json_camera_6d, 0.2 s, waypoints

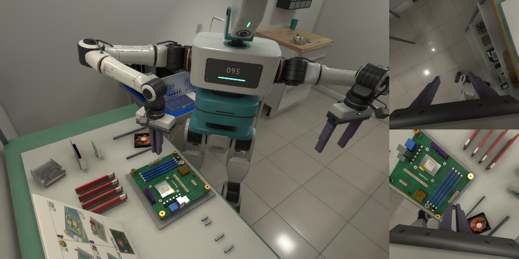R -144 77 871, -8 78 63, -92 -30 27, 11. L 470 56 789, -7 78 62, -95 14 -28, 90. Base. Camera 703, 7 -78 -63
{"right": {"position": [-0.144, 0.077, 0.871], "rotation": [-0.396, 0.553, -0.733, -0.915, -0.303, 0.265], "gripper": 0.011}, "left": {"position": [0.470, 0.056, 0.789], "rotation": [0.306, 0.611, -0.730, -0.950, 0.142, -0.279], "gripper": 0.090}, "base": [0.000, 0.000, 0.000]}

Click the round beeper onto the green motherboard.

{"right": {"position": [-0.096, 0.095, 0.852], "rotation": [-0.395, 0.555, -0.732, -0.916, -0.297, 0.269], "gripper": 0.000}, "left": {"position": [0.470, 0.056, 0.789], "rotation": [0.306, 0.612, -0.730, -0.950, 0.141, -0.279], "gripper": 0.090}, "base": [0.000, 0.000, 0.000]}
